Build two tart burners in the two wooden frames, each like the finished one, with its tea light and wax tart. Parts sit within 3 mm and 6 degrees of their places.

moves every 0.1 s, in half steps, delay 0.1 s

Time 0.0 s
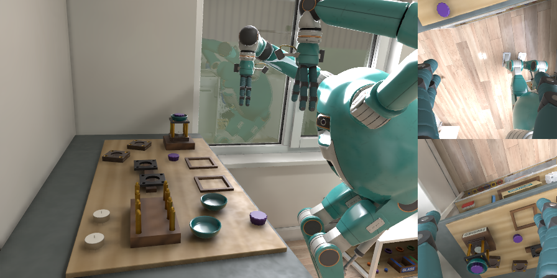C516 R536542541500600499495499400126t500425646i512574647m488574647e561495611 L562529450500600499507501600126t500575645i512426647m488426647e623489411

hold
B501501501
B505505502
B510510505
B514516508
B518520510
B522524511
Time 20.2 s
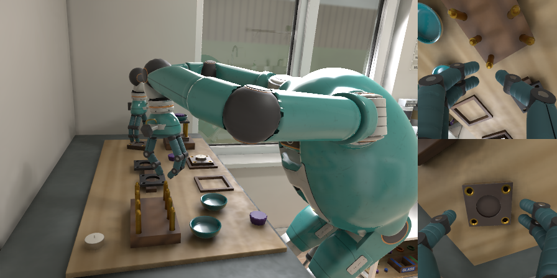C516 R433586545501600500483500402086t500448646i512551647m488551647e501521574 L477573424509599495409510540021t500520646i512481646m488481646e518524369

L501538506
L501540502t500495500i500504500m500504500
L500532500m500505500
L500518500t500494500i500504500
L500506500t500494500i500505500m500505500
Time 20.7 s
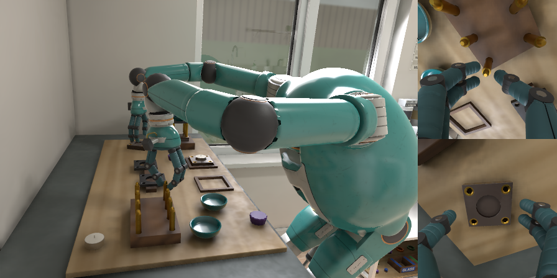C516 R433586545501600500483500402086t500448646i512551647m488551647e501521574 L477582425509599495409510539016t500517646i512483646m488483647e518528370

Lt500495500m500505500
Lt500494500i500505500m500505500
Lt500499500i500501500m500505500
Li500500499m500505500
Li500500499m500505500
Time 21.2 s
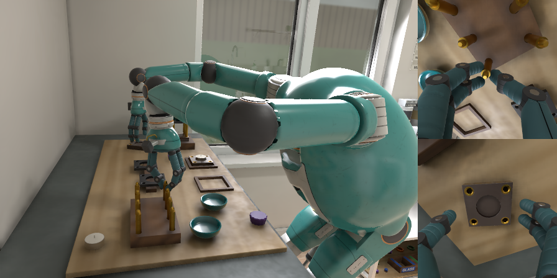C516 R433586545501600500483500402086t500448646i512551647m488551647e501521574 L477583425509599495409510540005t500511646i512487647m488490647e518528369

Lt500497499i500502500m500501500
Lt500493498i500505499m500502499
L500496500t500491497i500507498m500502498
L500478500t500493497
L500452500i500508497m500502498
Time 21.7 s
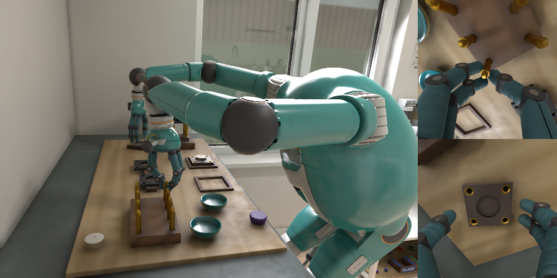C516 R433586545501600500483500402086t500448646i512551647m488551647e501521574 L477582425509599495409510540001t500509646i512486647m488494646e518528369

L502426504m500501499
L504416514m500501500e500442511
L513444549e489446529
L522482584e474472551
L528504604e467492560
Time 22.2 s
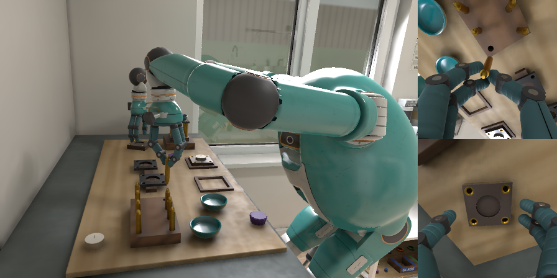C516 R433585545501600500483500402086t500448646i512551647m488551647e501520574 L478566429509600495409510539000t500508645i512487647m488496645e517517373

L529504605
L528504604
L529504605502500499500
L528504604
L528504604
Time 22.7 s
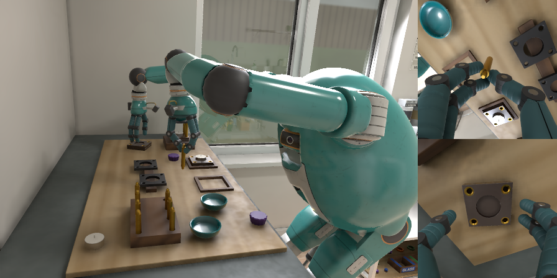C516 R433585545501600500483500402086t500448646i512551647m488551647e501520574 L486567457509599495409510540000t500508645i512487647m488496645e509516392

L528502604
L529504605
L529504605
L530504605
L530502603
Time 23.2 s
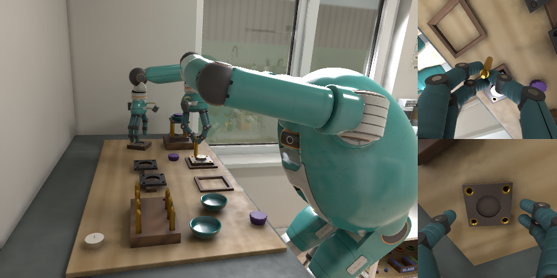C516 R433586545501600500483500402086t500448646i512551647m488551647e501520574 L494568486509599496409510540000t500508645i512487647m488496645e506516416

L529506601
L527514597
L522524586
L516528563
L511526539
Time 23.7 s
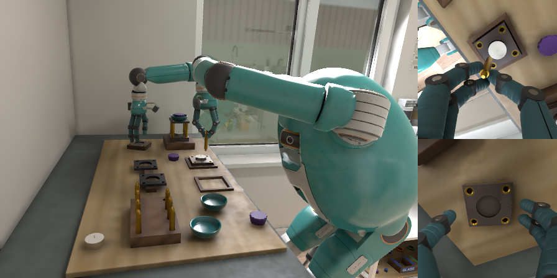C516 R433586545501600500483500402086t500448646i512551647m488551647e501520574 L501571512509599496409510540000t500508645i512487647m488496645e510517441

L505516515502500499500
L502506504
hold
Lt500495498i500509497
R500502500 L498500501
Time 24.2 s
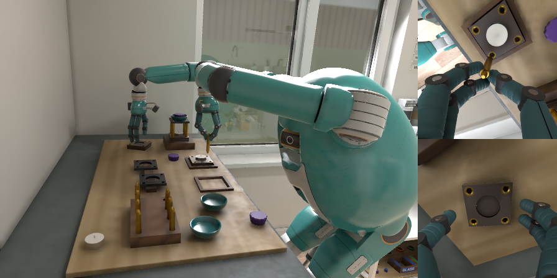C516 R433586545501600500483500402086t500448646i512551647m488551647e501520574 L503575517510599496409510540000t500508645i512487647m488496645e512519446

R497514499498500501500 L495504502494502501500
R497528497 L493506503489502500500
R497530497498498501500 L496508502493500499500
R499526498t500504500i500497500m500497500 L498508501497500499500
R499520498t500512500i500489500m500489500 L500512500
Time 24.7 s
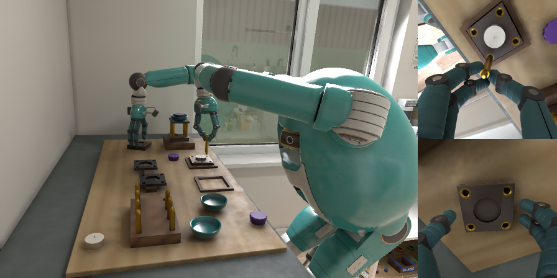C516 R432591544500600499483499401086t500448646i512551647m488551647e501523574 L501577517510599491409513540000t500508645i512487647m488496645e513520450

R499514498 L500516500
R500508500i500489500m500489500 L500516500
Rt500497500i500501500m500501500 L500512500
Rt500501500i500499500m500499500 L500506500
Rt500503500
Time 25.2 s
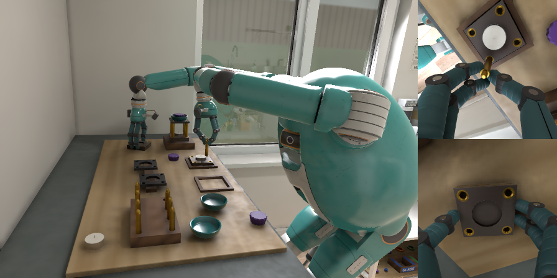C516 R432593544500600499483499401074t500453646i512544647m488544647e501524574 L501580517510599491409513540000t500508645i512487647m488496645e513522450

Rt500507499i500495499m500495499 L500500500
hold
Rt500507500i500494500m500494500 Lt500496499i500507498
Rt500507500i500494500m500494500 Lt500499500i500502499
L500500500500498500500t500501500i500499500m500499500
Lt500502500i500498500m500497500
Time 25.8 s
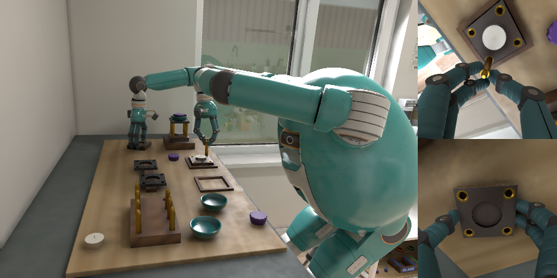C516 R432593544500600499483499401072t500454646i512544647m488544647e501524574 L502580517510599491409513540000t500509646i512487647m488496645e513522450

L499500498500500500500t500503499i500497499m500496500
L499500498500502500500t500504499i500496499m500495500
L500496500t500510500i500492500m500489501
L500476500i500495500m500489501
R502496499 L498456495t500505500i500499500m500492501
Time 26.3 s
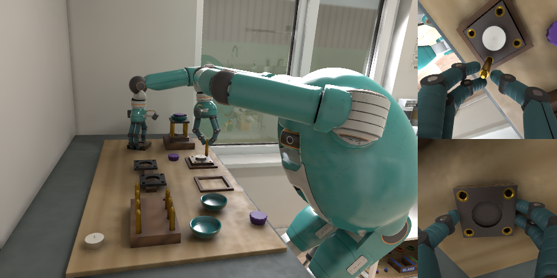C516 R432593544500600499483499401072t500454646i512544647m488544647e501524574 L501580517510599491409513540010t500514645i512482647m488491645e513522450

R508482492500504500500 L486446467t500509500i500493500m500487501
R516468482500508500500 L475452437501500502500t500513500i500489500m500485501
R537466455500518500500 L465470415i500490500
R558470433500526500500e515472513 L462490403503500501500m500492500
R569476424500530500500e514472511 L460498399503500501500
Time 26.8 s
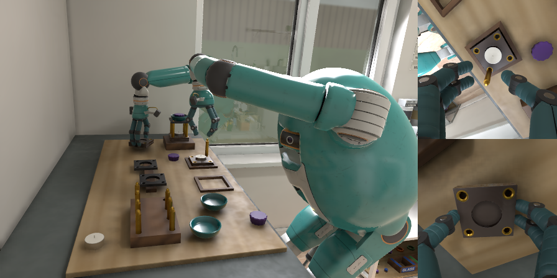C516 R437588539500600499476499403072t500454646i512543647m488544647e502521575 L496569506509599492409511540041t500530646i512471647m488472647e509515438

R573480422497532499500e510480509 L458500398501500502500
R577486421499534498500e504482500 L458502398501500502500
R573484418499534498500 L459498400502500504500
R573490418499534498500 L458498398
R574496420499534498500 L459500400501500502500
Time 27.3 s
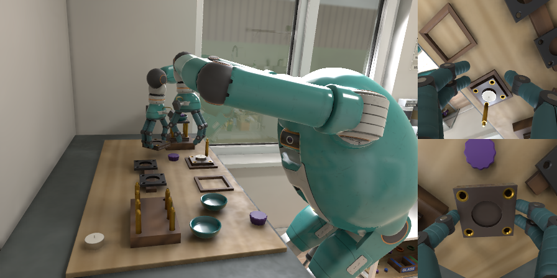C516 R458583516500600499446499416072t500454646i512543647m488544647e503515575 L484569476506600494409508540046t500532646i512469647m488469646e506516407

R572494420498532501500 L459500402501500502500
R573494418498532501500e481486462 L459498400501500502500
R574496420499534498500 L460498399501500502500
R574496420499534498500 L460500398502500504500
R574496420499534498500 L459498400e524496439
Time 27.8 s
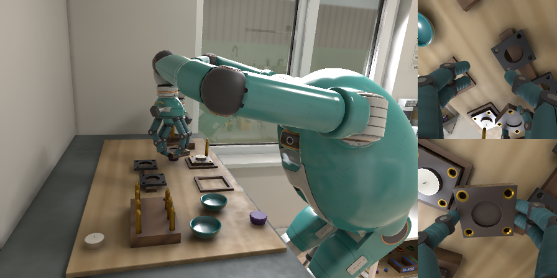C516 R476582497500600499426499433072t500454646i512543647m488543647e499513568 L474569451505600495409507540046t500532646i512469647m488469646e509518391

R573498418499534498500 L459500400501500502500e524496446
R571500419499534498500 L459500402503500501500
R574502420499532498500 L460502399503500501500
R571502423498532501500 L459498400502500504500
R565508430498530501500e488492418 L459498400
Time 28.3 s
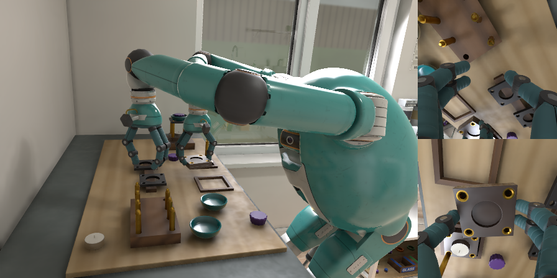C516 R496582475500600499409500459072t500454646i512543647m488543647e493511549 L462568424504600498409504540046t500532646i512469647m488469646e515518376

R549514448500522500500e492498436 L459500402502500504500
R531516467499514498500e496502456 L459504402502498504500
R515510485 L463524409502498504500
R502502495 L467544419
L471564430501500502500
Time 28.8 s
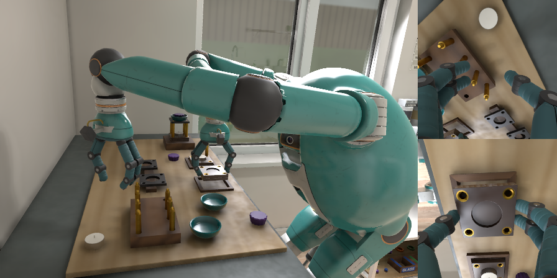C516 R508585462500600499403500475072t500454646i512543647m488543647e490510534 L451570398501600499408501540046t500532646i512469647m488469646e519520369

L475570443
L482558458
L488540473
L494520487
hold
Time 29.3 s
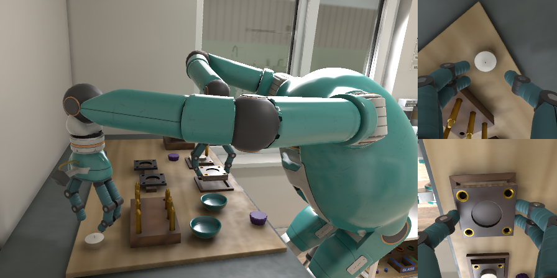C516 R508586462501600498403500475072t500454646i512543647m488543647e490511534 L445586383500600500408500540046t500532646i512469647m488469646e518528369

hold
hold
hold
R500498500
hold
L501498502
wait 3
R503514503500502500500 L501518497
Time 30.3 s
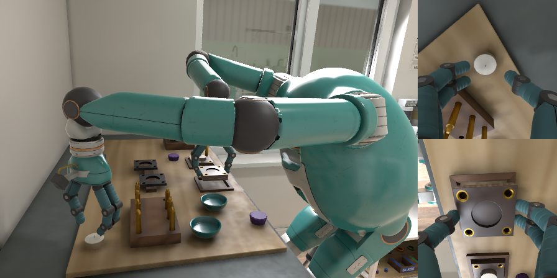C516 R508586462501600498403500475072t500454646i512543647m488543647e490511534 L445586383500600500408500540046t500532646i512469647m488469646e518528369

R506526504503504501500 L503536497
R505528502 L503538497500502500500
R503518501500500500500 L501528497t500496500i500505500m500504500
R501512502 L500520500t500488500i500512500m500512500
R500510500 L500516500t500488500i500512500
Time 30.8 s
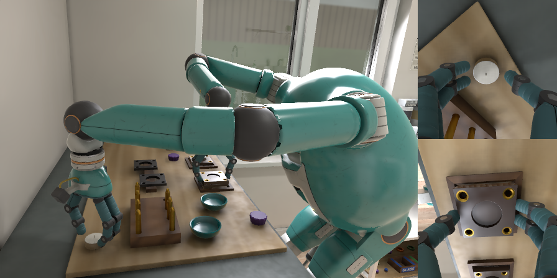C516 R509591463500600499403500477072t500454646i512543647m488543647e490513533 L445593383500600500409500541045t500532646i512469647m488469646e519531368

Lt500492500i500507500m500508500
L500502500t500497499i500502499m500501500
Lt500494497i500504498m500503498
hold
Lt500492497i500507498m500506498
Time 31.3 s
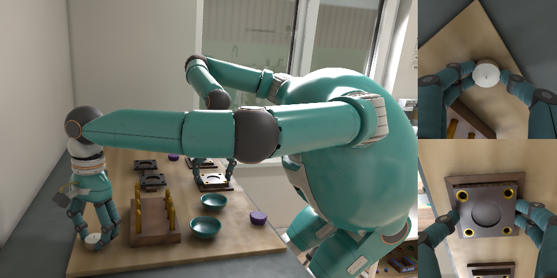C516 R509592463500600499403500477072t500454646i512543647m488543647e489514533 L445594383500600500409500541031t500525646i512476647m488476647e518532368

Lt500492498
R500500500t500505500i500496500m500496500 L501496502
Rt500502500i500499500m500499500 L505478507
Rt500499500i500501500m500501500 L511452515
Rt500498500i500502500m500502500 L520426526500498500500
Rt500497500i500503500m500503500 L529410536
